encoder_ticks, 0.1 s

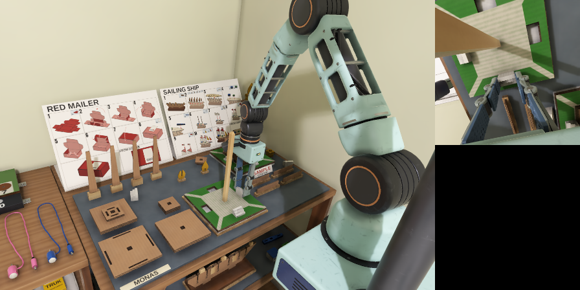R joints 10 40 -1 114 5 28 -105, 459 -77 58, -2 3 -100, 100 0 -2, 35. Torso joints 425. Base. Camera -141 525 674, 69 -55 -48, -59 -81 8
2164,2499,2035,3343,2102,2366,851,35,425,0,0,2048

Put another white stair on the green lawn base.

2148,2501,2025,3357,2096,2337,864,31,425,0,0,2048
